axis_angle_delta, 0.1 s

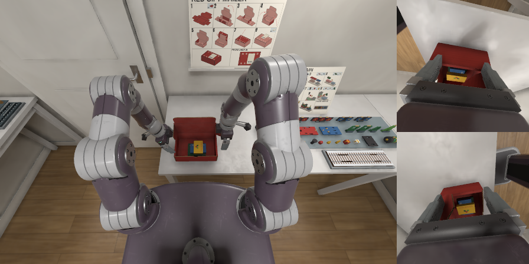R 389 -128 153, 0 0 -100, -100 0 0, 94. L 404 139 81, 0 -38 -92, 100 0 0, 94. Base. Head 0 57. Camera 9 -2 810, 54 0 -84, 0 -100 0

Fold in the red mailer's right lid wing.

right position: -1.1 3.9 0.0; rotation: 0.29 0.74 0.60 0.7
left position: -0.1 -0.1 -0.9; rotation: 0.98 -0.10 0.19 0.8
base: 0.0 0.0 0.0
